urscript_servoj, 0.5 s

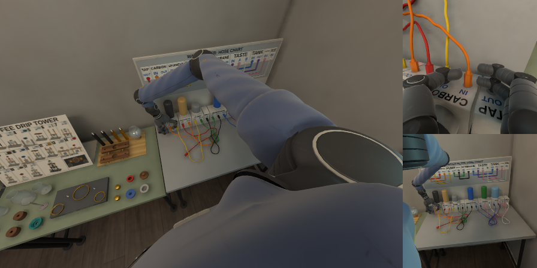R joints 83 20 -118 69 -76 -3 68, 838 -245 56, -9 -29 -95, 25 92 -31, 28, tips 0 -26 159, 15 24 160, -15 25 160. Torso joints 876. Base. Head -34 52. Camera 121 -48 904, 51 -35 -79, -57 -82 0
servoj([1.4503, 0.3480, -2.0665, 1.2121, -1.3191, -0.0451, 1.1809])
rq_move(208)
set_thumb([0.000, -0.026, 0.159])
set_index([0.015, 0.024, 0.160])
set_middle([-0.015, 0.025, 0.160])
set_torso([0.876])
set_base([0.000, 0.000, 0.0000])
set_head([-0.6011, 0.9014])

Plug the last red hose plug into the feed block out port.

servoj([1.5547, 0.3862, -2.1323, 1.4725, -1.2913, -0.0512, 1.2545])
rq_move(211)
set_thumb([0.000, -0.024, 0.158])
set_index([0.015, 0.024, 0.161])
set_middle([-0.015, 0.024, 0.160])
set_base([0.000, 0.000, 0.0001])
